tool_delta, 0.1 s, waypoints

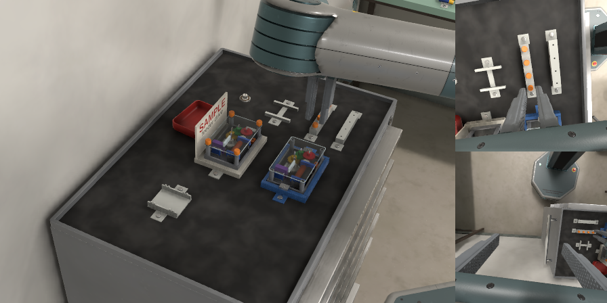R 431 442 1354, 0 100 0, -53 0 -85, 128. L 211 806 1047, 0 100 0, 89 0 -45, 20. Base. Camera 858, 2 66 75, 100 -3 0

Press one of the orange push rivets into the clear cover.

R500499500 L500500502500500500500 B500500500
